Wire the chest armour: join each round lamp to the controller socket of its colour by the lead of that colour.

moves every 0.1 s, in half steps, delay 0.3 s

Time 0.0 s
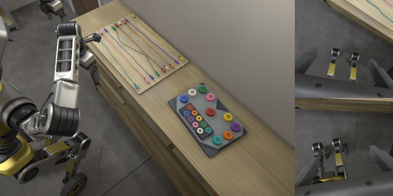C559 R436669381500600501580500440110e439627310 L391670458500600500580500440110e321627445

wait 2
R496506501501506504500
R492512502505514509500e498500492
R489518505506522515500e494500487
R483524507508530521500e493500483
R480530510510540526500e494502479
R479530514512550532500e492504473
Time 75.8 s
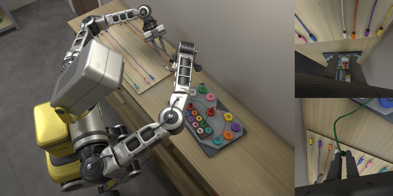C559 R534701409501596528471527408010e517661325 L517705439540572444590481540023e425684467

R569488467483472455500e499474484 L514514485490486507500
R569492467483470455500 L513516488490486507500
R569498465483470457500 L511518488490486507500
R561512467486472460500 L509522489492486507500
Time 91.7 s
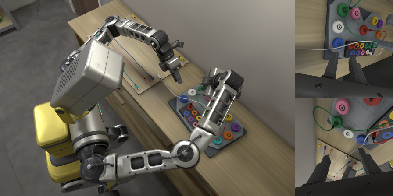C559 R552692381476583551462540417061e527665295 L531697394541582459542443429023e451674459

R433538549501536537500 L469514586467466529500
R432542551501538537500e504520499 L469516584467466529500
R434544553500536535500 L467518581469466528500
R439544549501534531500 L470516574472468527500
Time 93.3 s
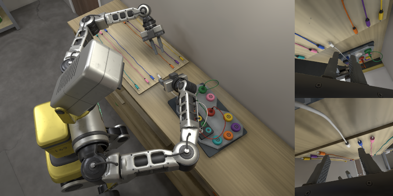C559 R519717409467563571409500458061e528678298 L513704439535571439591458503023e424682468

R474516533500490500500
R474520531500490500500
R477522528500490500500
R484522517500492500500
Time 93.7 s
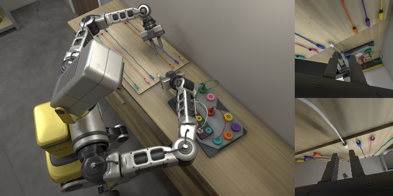C559 R515719414463563569412500453023e527681305 L513704439534571439591458503023e424682468

R493520506500494500500
R500514500
R500508500
R500504500
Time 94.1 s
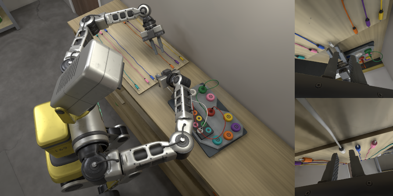C559 R511724418459563566415500448023e525685310 L513704439534571439591458503023e424682468

hold
R500500500500500500476
hold
hold
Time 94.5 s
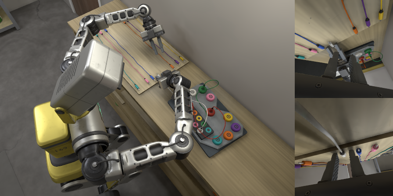C559 R511725418459563566415500447023e525685310 L513704439534571439591458503023e424682468

hold
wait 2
R501482498501500498500e502484499 L506498498
R504466493501496496500e503468497 L513496496
R508454485498488486500e502460499 L519494494498498501500
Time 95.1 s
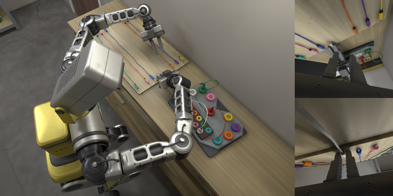C559 R511725418459563566415500447011e525685310 L513704439534571439591458503023e424682468

R515454479495480476500 L523492493497494503500
R521452471494474466500 L525488493495488506500
R525458465495468462500 L522492491493486506500
R531464464494466460500 L519498492490484507500
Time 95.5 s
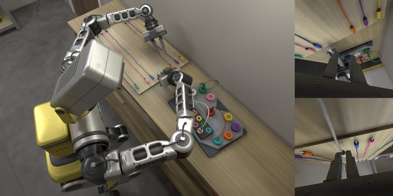C559 R513716415460568562420507440011e525678310 L517703438535570438591459505023e427682467

R535468463494466458500 L515500494490484507500
R538470466494466458500 L515502494490484507500
R538472468494466458500 L514504492489484505500
R538476472496466457500 L512506492489486505500e498498501
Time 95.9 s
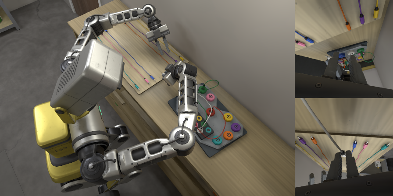C559 R519708408469581550442526423011e525668309 L521702437538569438592465518023e430682467

R541476475496466457500 L511508495487486506500
R541478477494466458500 L513508496487486506500
R541480477494468458500 L514510498487486506500
R539482478496468457500e493472490 L513508496487486506500
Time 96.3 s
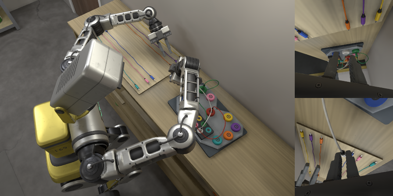C559 R528702401484590541473536411011e524661308 L524703435542565437591471531023e430682467

R540484480496466459500e494476485 L512508497485488506500
R540486482496466459500e495478485 L510510499485488506500
R539488482496468457500 L511510503485488505500
R538492480496468457500 L509512502485488505500
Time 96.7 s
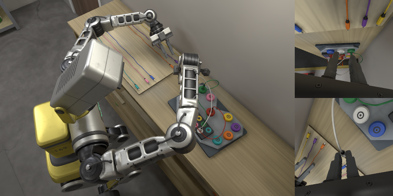C559 R537699397504593536508536407011e522656306 L526705434545561435588480542023e430684466

R536494481496468457500 L509514502485488505500
R536504481496468457500 L507514502485488505500
R530512483496468457500 L507516502485488505500
R523522487497468461500 L504518501485490505500
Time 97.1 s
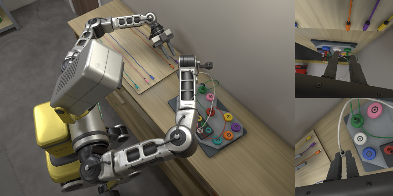C559 R545697393524590536540525412011e522653301 L529708434549555432585488552023e430686466

R516530491498472465500 L502522501487492506500
R510540493498478471500 L502522501490494503500
R507546494498486480500e503508491 L502524499494496502500
R503542497499494490500 L502518499
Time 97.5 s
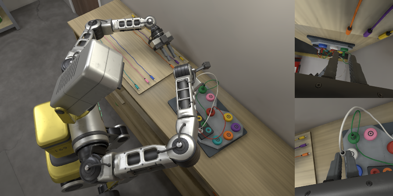C559 R550701390540581542564507424011e523654295 L530712435552549431581497559023e429688466

R500530500499498496500 L500512500
R499516498
L500502500
R500500500
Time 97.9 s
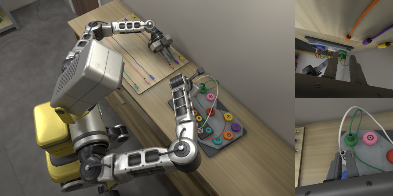C559 R551709389545578544570500428011e524656293 L530716435553548430580500561023e429690466

hold
L500500500500500500538
hold
hold
hold
